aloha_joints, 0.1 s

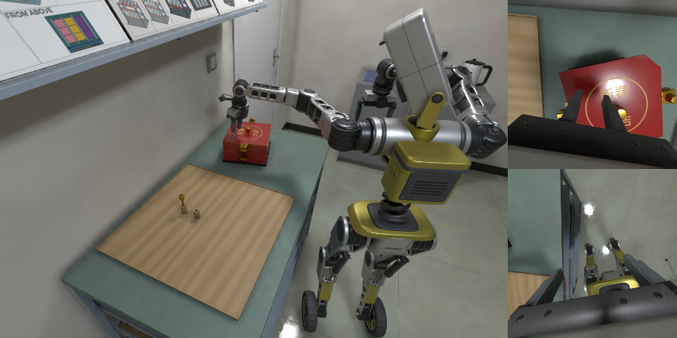R joints 109 5 -78 106 -67 97 -75, 274 52 1153, 0 0 -100, 0 -100 0, 110. L joints 87 14 84 70 98 87 -24, 399 624 1019, 8 13 -99, 87 -50 0, 36. Torso joints 460. Base. Camera -727 479 1664, 78 4 -62, 6 -100 2
[1.522, 0.245, 1.473, 1.229, 1.717, 1.523, -0.418, 0.33, 1.910, 0.083, -1.354, 1.851, -1.175, 1.700, -1.310, 1.00, 0.460, 0.000, 0.000, 0.000]

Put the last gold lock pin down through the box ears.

[1.523, 0.313, 1.483, 1.309, 1.703, 1.540, -0.443, 0.33, 1.911, 0.083, -1.354, 1.851, -1.175, 1.700, -1.310, 1.00, 0.460, 0.000, 0.000, 0.000]
